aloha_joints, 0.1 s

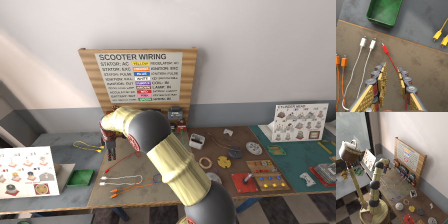R joints -31 26 24 77 14 49 -76, 586 392 118, -3 20 -98, 99 13 0, 23. Torso joints 212. Base. Camera 60 173 863, 73 -21 -65, -27 -96 0
[-0.537, 0.449, 0.417, 1.347, 0.249, 0.859, -1.320, 0.18, 0.212, 0.000, 0.000, 0.000]

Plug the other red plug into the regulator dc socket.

[-0.563, 0.476, 0.410, 1.314, 0.261, 0.899, -1.481, 0.18, 0.212, 0.000, 0.000, 0.000]
